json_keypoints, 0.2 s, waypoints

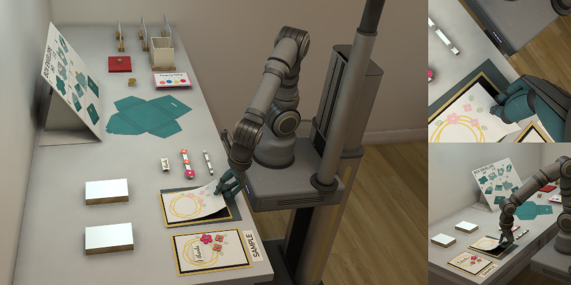R 308 231 37, 70 3 -71, -71 -4 -70, 0, tips 13 34 103, 18 41 105, 3 42 103. Base. Camera 587 1155 900, -22 -79 -58, -97 21 7
{"arm": {"points": [223.4, 227.5, 123.0, 314.6, 231.7, 44.5, 300.4, 230.9, 30.5], "thumb": [12.7, 33.7, 103.1], "index": [17.8, 41.2, 104.8], "middle": [3.0, 42.0, 103.5]}, "base": [0.0, 0.0, 0.000]}

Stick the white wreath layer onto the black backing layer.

{"arm": {"points": [231.3, 227.9, 126.9, 315.2, 231.9, 40.6, 299.6, 231.1, 27.7], "thumb": [17.7, 66.8, 83.1], "index": [14.6, 17.4, 89.8], "middle": [4.3, 31.0, 96.5]}}
